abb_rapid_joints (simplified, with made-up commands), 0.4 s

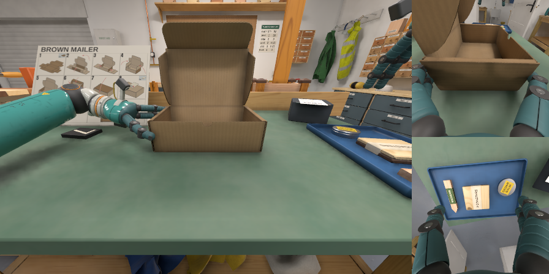R joints 75 86 -41 98 -84 101 -137, 478 -392 998, 1 1 -100, 98 -19 1, 126, tips 0 -75 146, 12 74 146, -12 74 147. L joints 52 31 -4 69 -76 88 -167, 553 112 894, -3 -96 -27, -100 4 -1, 126, tips 0 89 137, 12 -89 137, -12 -87 138. Torso joints 440. Base. Head 0 24. Camera 197 0 1012, 91 0 -41, 0 -100 0
T_ROB_R: MoveAbsJ [75.3,86.0,-40.6,97.8,-84.1,101.2,-137.3], v10, fine, tool0;
T_ROB_R: g_MoveTo 126.1;
T_ROB_R: Set_thumb [0.0,-74.9,145.8];
T_ROB_R: Set_index [11.5,74.4,146.4];
T_ROB_R: Set_middle [-11.5,73.8,146.9];
T_ROB_L: MoveAbsJ [52.3,30.8,-3.6,69.3,-75.9,87.9,-167.2], v10, fine, tool0;
T_ROB_L: g_MoveTo 126.1;
T_ROB_L: Set_thumb [0.0,88.7,136.5];
T_ROB_L: Set_index [11.5,-88.8,136.6];
T_ROB_L: Set_middle [-11.5,-87.5,138.0];
Set_torso [439.6];
Set_base [0.0,0.0,0.0];
Set_head [0.0,24.0];

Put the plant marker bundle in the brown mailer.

T_ROB_R: MoveAbsJ [71.9,89.3,-39.5,102.0,-82.2,98.3,-136.3], v50, fine, tool0;
T_ROB_R: Set_thumb [0.0,-72.9,145.8];
T_ROB_R: Set_index [11.5,72.4,147.3];
T_ROB_R: Set_middle [-11.5,71.8,146.9];
T_ROB_L: MoveAbsJ [52.2,30.9,-3.6,69.7,-75.9,87.8,-167.1], v10, fine, tool0;
T_ROB_L: Set_thumb [0.0,75.8,142.9];
T_ROB_L: Set_index [11.5,-79.8,141.6];
T_ROB_L: Set_middle [-11.5,-77.8,142.7];
Set_base [0.2,0.0,0.0];
Set_head [0.0,23.9];
